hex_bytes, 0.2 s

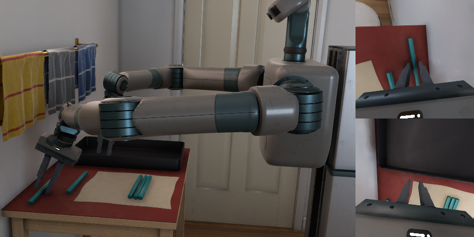R -257 462 1408, -17 98 2, 98 17 -10, 27. L -413 518 1191, -40 91 3, -91 -40 7, 28. Base. Camera 539, 1 23 97, 100 -3 0

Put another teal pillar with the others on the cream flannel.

800800800800800800CA67FA80380A84A7FD7FFCE8800800800
